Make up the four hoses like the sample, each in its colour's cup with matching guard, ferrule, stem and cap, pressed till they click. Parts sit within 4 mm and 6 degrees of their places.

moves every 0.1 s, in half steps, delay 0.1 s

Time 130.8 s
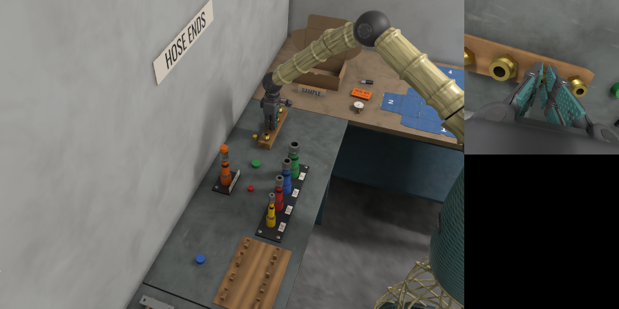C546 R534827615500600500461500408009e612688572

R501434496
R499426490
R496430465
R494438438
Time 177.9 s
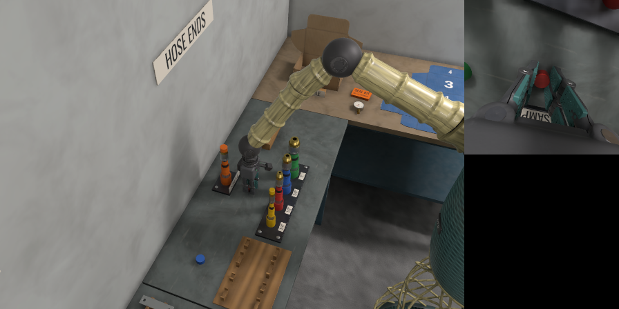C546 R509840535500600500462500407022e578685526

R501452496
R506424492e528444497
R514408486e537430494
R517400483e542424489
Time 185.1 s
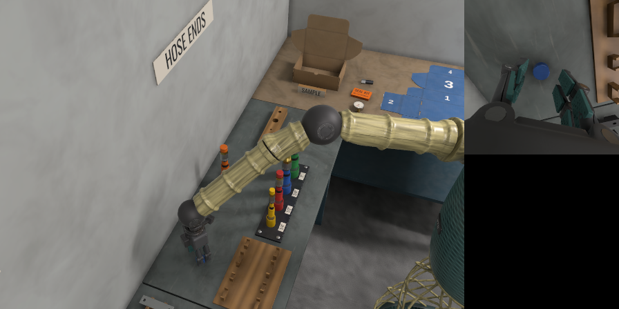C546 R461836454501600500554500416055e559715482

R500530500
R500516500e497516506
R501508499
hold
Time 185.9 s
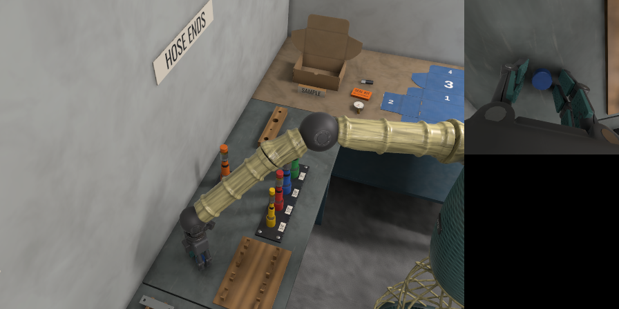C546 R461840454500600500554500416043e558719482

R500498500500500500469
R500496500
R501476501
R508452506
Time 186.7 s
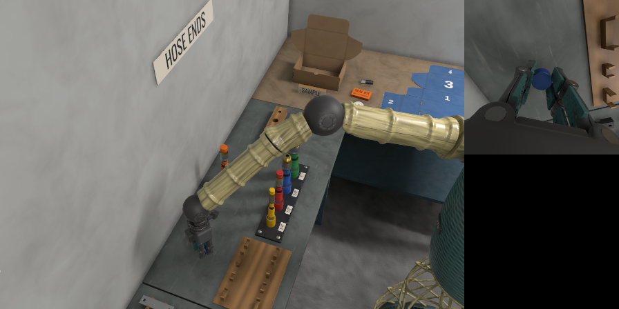C546 R467825460499600500554501416029e564698490

R560430554
R558430552
R557432554
R558434555e548426554
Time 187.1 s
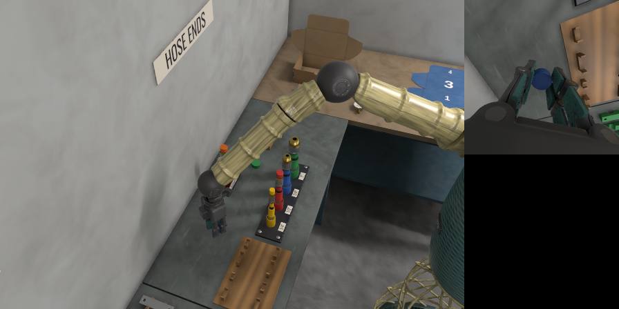C546 R480810471499600500554501416029e573678500

R560432556
R558432558500498500500
R561436558
R562442559
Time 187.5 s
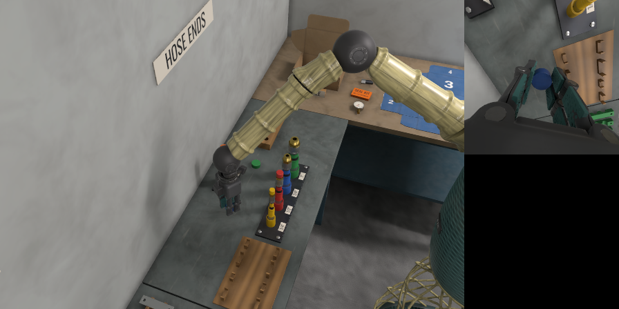C546 R493796484499600500554501416029e585662511

R565446562
R567450563
R568456565
R571460568
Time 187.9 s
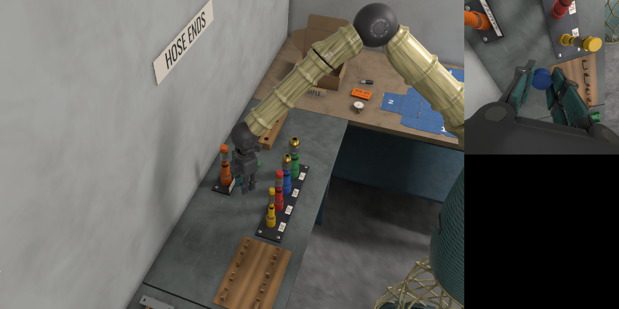C546 R507785497499600500554501416029e600650521

R572466569e568464554
R572472569e568470554
R574478573e568472551
R574482571e568476548
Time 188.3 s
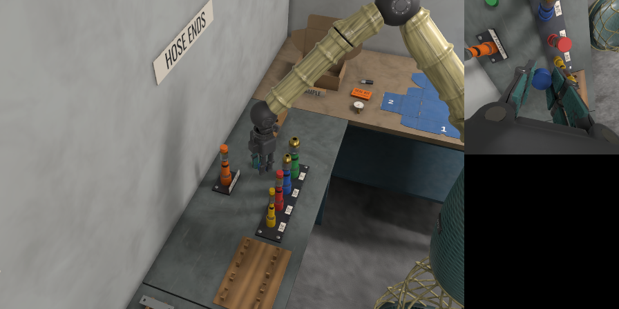C546 R523778512499600500554500416029e615642532

R572488569
R571494568
R558498555
R541500538
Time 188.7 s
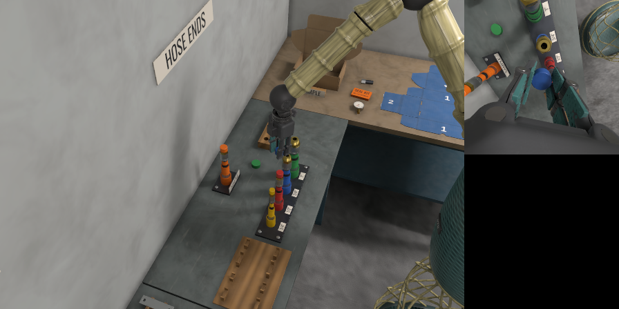C546 R539776527499600500554500416029e629639541

R520500520
hold
hold
hold
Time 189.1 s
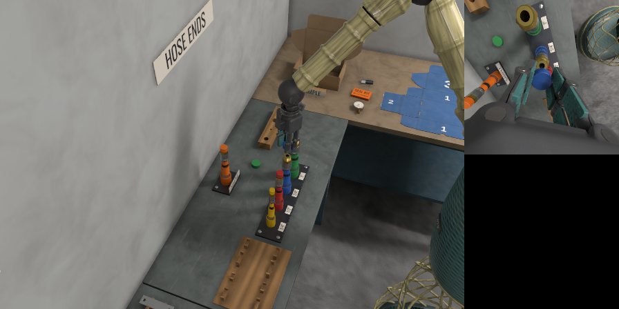C546 R543776531500600500554500416029e631638542

R504520501
R507542504
R504552504
R500546503
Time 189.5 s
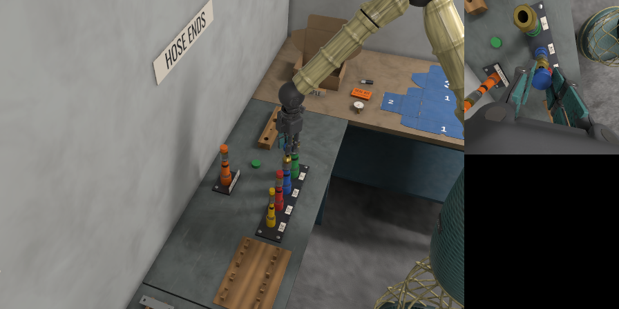C546 R544782531500600500554500416029e627641543

R500534500
R501526499
R501522499e487512504
R501524499e486514506
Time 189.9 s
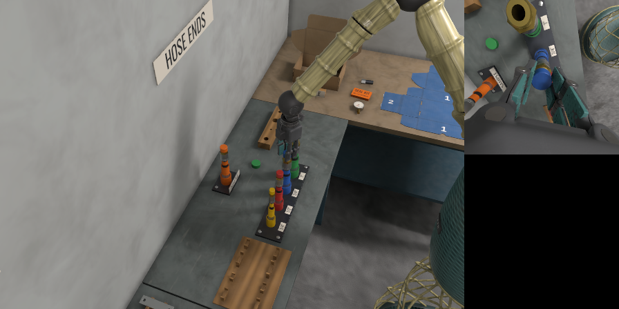C546 R544789532500600500554500416029e623644543

R500524500
R500520500
R500520500
hold
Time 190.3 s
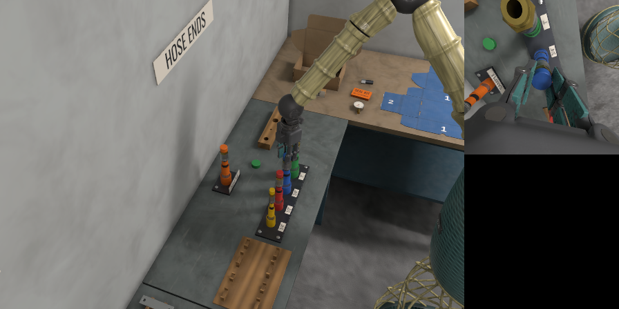C546 R544792531500600500554500416029e621645543

hold
R501520501
R501518501
R501512501
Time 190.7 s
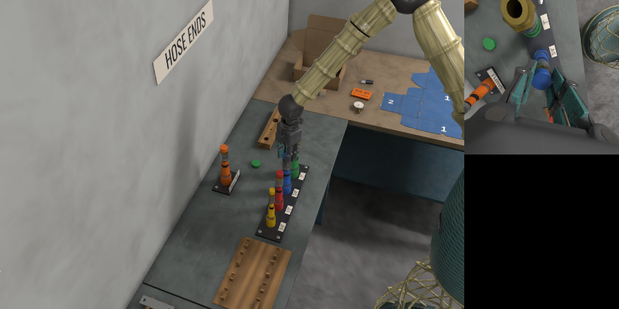C546 R544792531500600500554500416029e622645543

R501504501
R500502500
R500500500500500500530
hold
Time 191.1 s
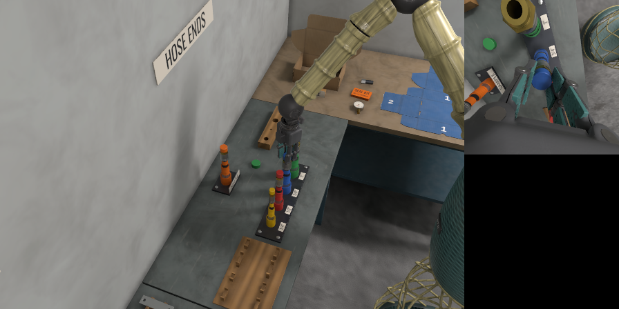C546 R544792531500600500554500416029e622645543

hold
hold
R500496500
R500476500
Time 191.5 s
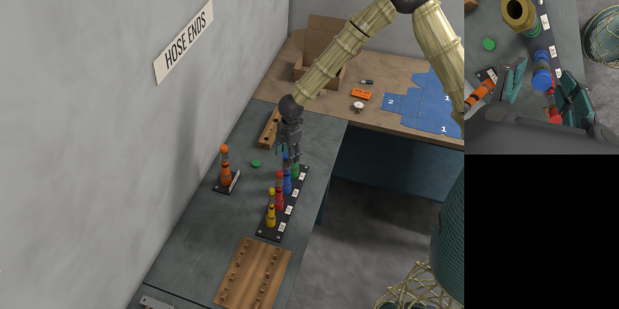C546 R544792532500600500554500416059e622645543

R497456503500502500500
R483454520500514500500
R469470540500526500503
R458498554500532500500
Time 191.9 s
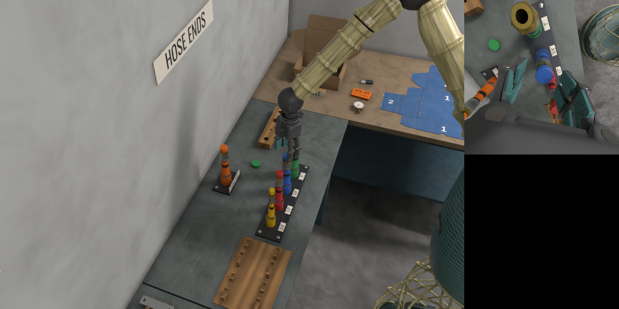C546 R541784535499600500548500412059e626642543

R452520560501534499500
R453536558501536499500
R456544555500536500500
R461554551500536500500e455548511
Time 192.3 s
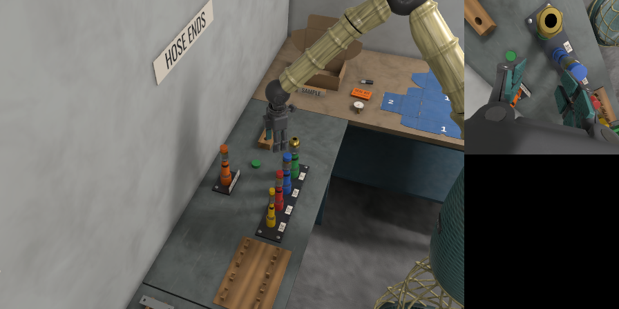C546 R531788547500600500524500403062e617650544

R465560547501534501500
R468564541501534501500
R469566537501536501500
R473568535501534501500
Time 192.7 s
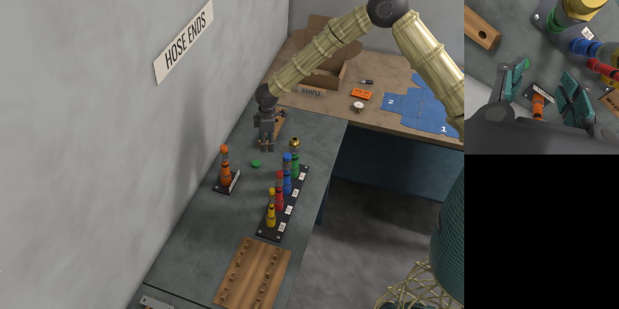C546 R524802558500600500497500400062e606661546

R476570533501534501500
R477574531500536500500
R477574528500534500500
R483562523501524501500
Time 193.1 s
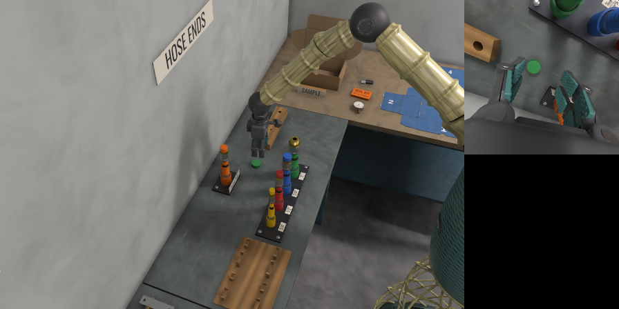C546 R518817565501600499471500404062e596674546

R487544516501514501500
R494522506501506501500
R499506501
hold
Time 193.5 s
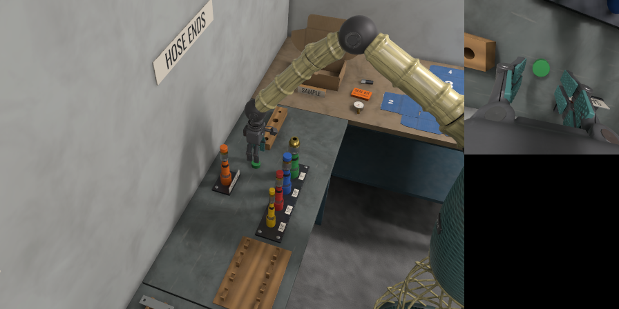C546 R516826568500600500462500408062e592679546

hold
R500518500
R500538500
R500550500
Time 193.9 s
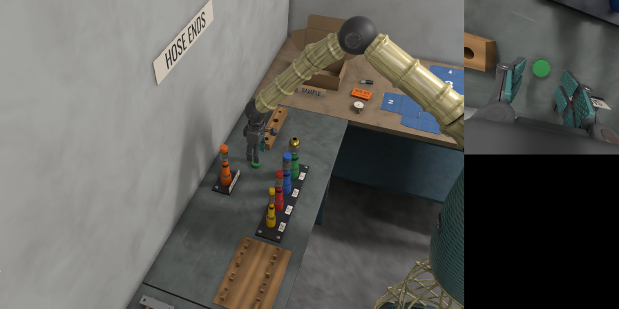C546 R516829568500600500462500407062e591682546

R499550501
R500542500e490532510
R501530499
R501516499
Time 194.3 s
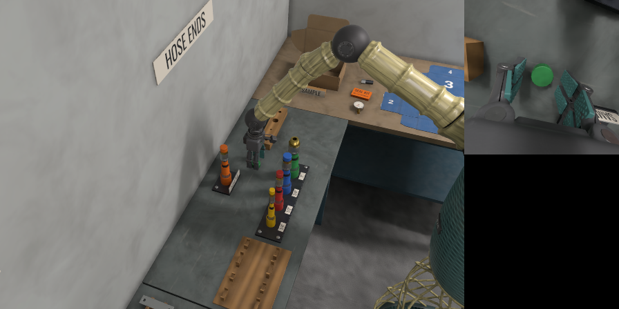C546 R515838568500600500462500407062e589689548

R501508499
R500502500
hold
R500498500500500500460
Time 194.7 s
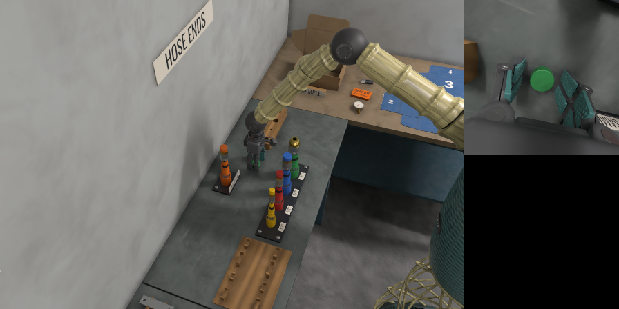C546 R515840568500600500462500407062e588690548

R501498499500500500460
R500498497500500500460
R500500500500500500460
R500502500
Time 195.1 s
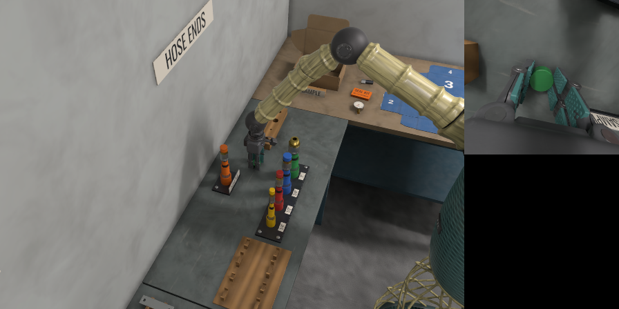C546 R515840568500600500462500407035e588690548

hold
R501486499
R501464499
R508436494
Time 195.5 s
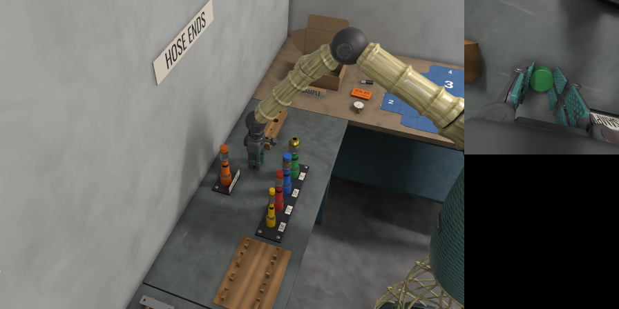C546 R516838568500600500462500407035e589687548

R520412489
R528402486
R534400483
R535402484
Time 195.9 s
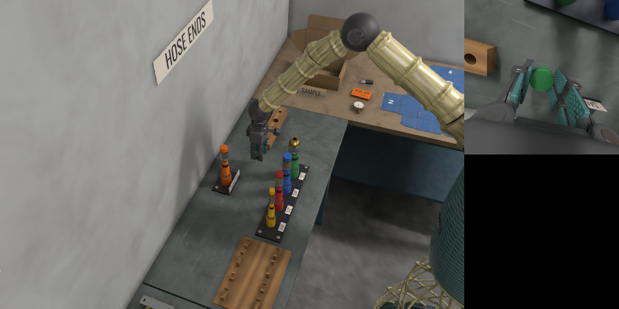C546 R520819566499600500462500407035e598669545

R538402484
R541404482e559424489
R544404482e564426487
R548408480e565428483
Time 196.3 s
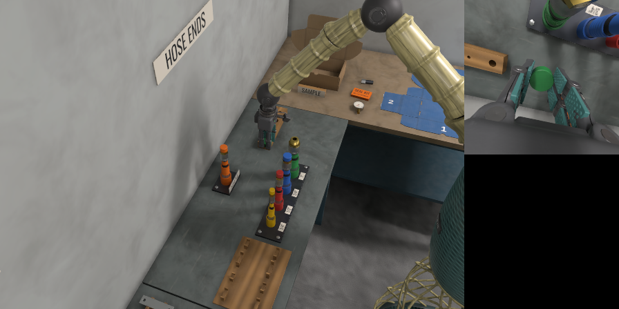C546 R529798563499600500462500407035e611652542

R552412476e568430480
R559418472e571434477
R569428470e573436477
R569446473e565448480
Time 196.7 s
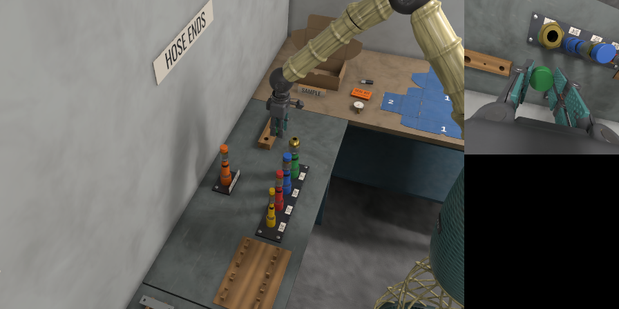C546 R541780558499600500462500408035e627637537

R557470477e547464484
R535490484e525482491
R513500493e508494497
R503502497
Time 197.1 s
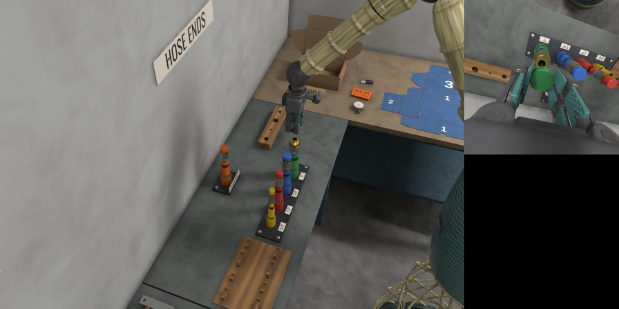C546 R552775553500600500462500408035e634632534

hold
hold
R503522500
R506546500
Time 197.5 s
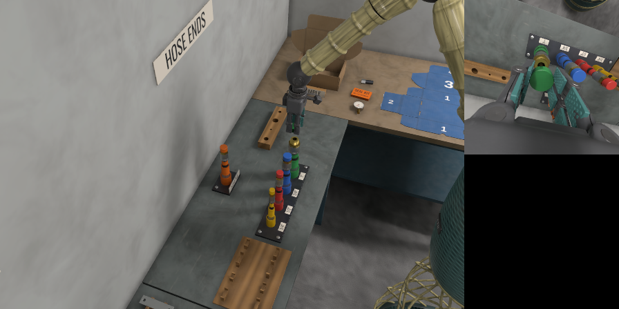C546 R552775553500600500462500408035e633633535

R506554500
R503550500
R503538497
R501528499
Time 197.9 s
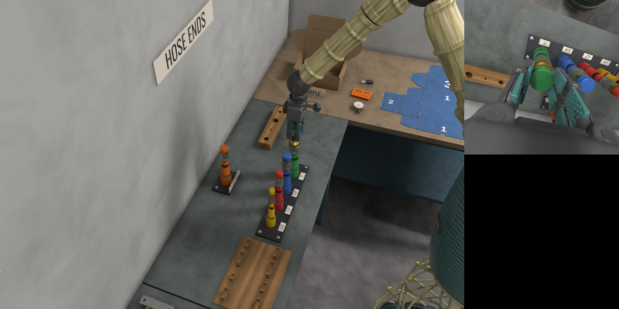C546 R553786554500600500462500408035e627637536

R501524499
R501524499
R500524500
R501520499
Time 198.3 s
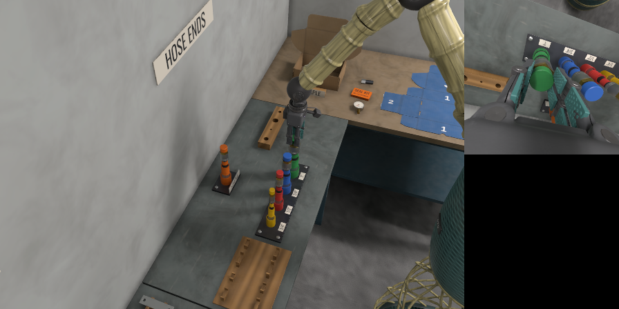C546 R553791553500600500462500408035e624639537

R501520499
hold
hold
hold
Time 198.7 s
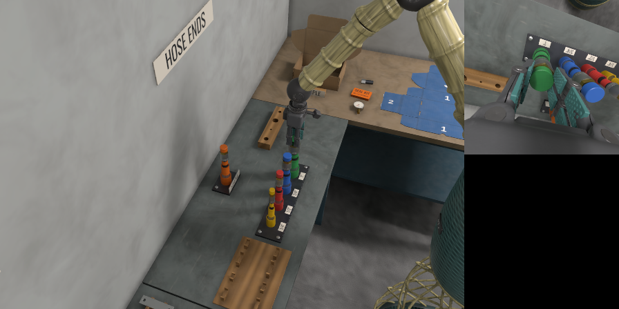C546 R553791553500600500462500408035e623639537

R503512500
R501504501
R500502500
R501500499500500500529
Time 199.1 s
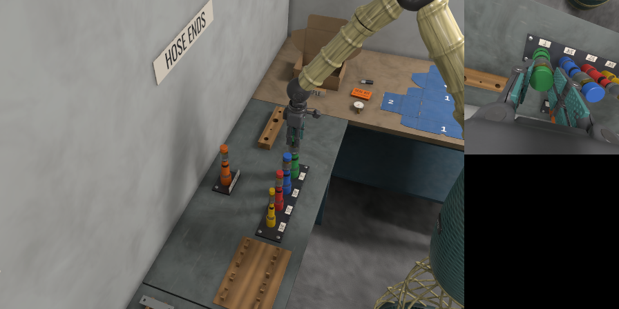C546 R553791553500600500462500408035e624639537

hold
hold
hold
R500496500
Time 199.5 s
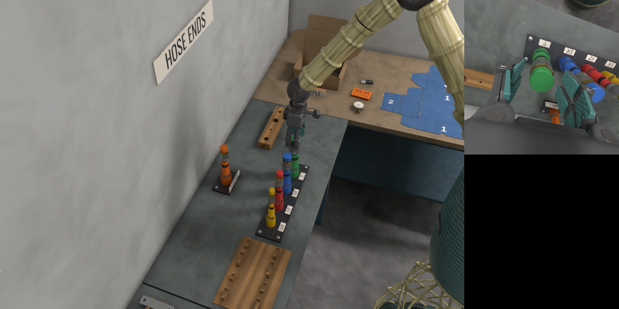C546 R553791553500600500462500407065e624639537

R500478500
R501456499e530480496
R508430494e548466491
R521416490e561456484
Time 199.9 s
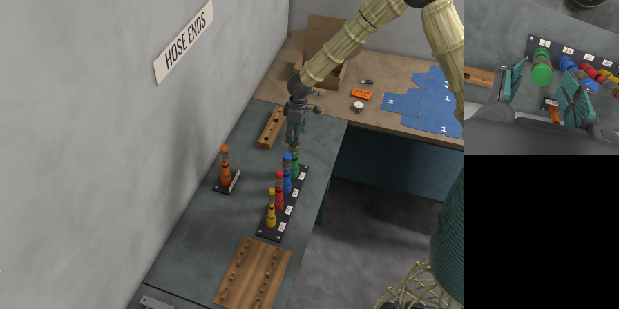C546 R554783553500600500462500408065e630635536

R544424482e569452479
R564442473e573454474
R575456467e573456472
R576462469e572460473
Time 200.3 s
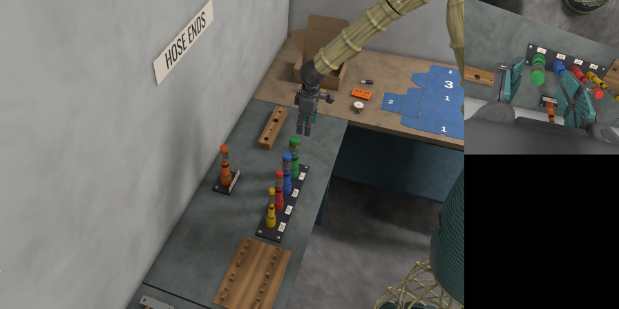C546 R566769548499600500462500408065e646624530

R562472474e558472479
R544482482e540482486
R521492490e518492493
Re504498499
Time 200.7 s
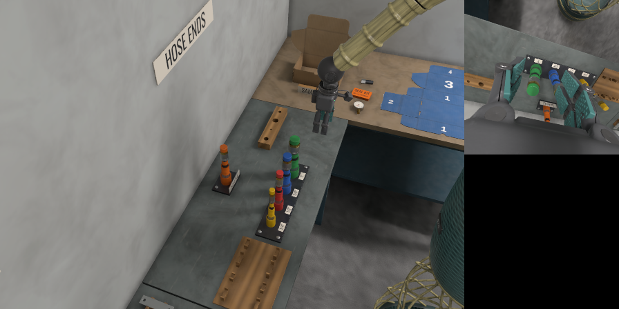C546 R576764544499600500462500408065e656619526

hold
hold
hold
hold
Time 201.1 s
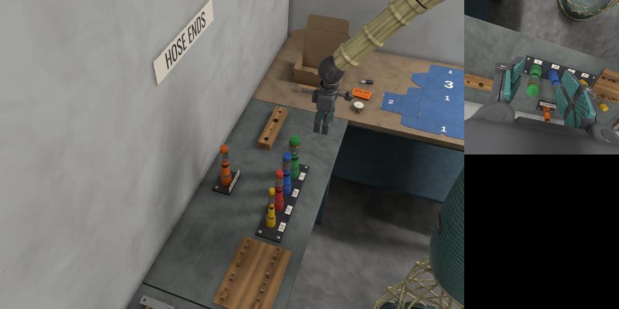C546 R576765544500600500462500408065e656620526

hold
hold
hold
hold
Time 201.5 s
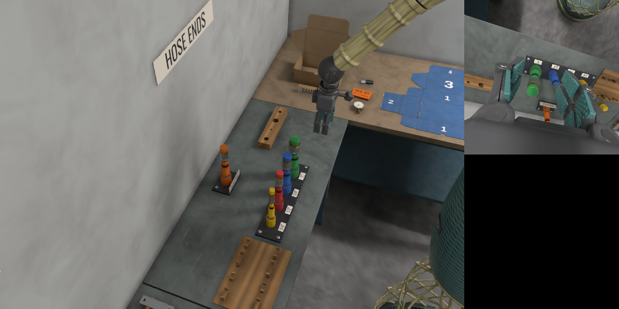C546 R576765544500600500462500408065e656620526

hold
hold
hold
hold
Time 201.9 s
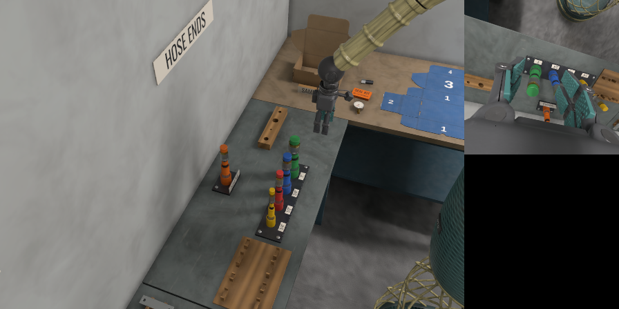C546 R576765544500600500462500408065e656620526

done
